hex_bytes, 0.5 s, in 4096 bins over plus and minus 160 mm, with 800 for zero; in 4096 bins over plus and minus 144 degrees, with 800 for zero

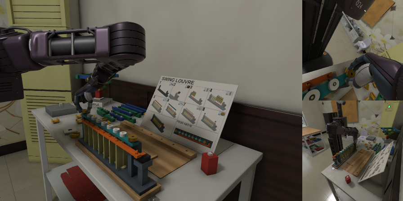R -264 214 708, 0 100 0, -96 0 26, 20, tips 13 22 105, 20 54 105, 5 56 106, -8 34 48, -18 35 44. Base. Camera 1143, 1 23 97, 100 -2 0

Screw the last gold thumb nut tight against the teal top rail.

7F87FB8058007FD48EA337FF7D38017F983B804800837803800800800800800800800800800
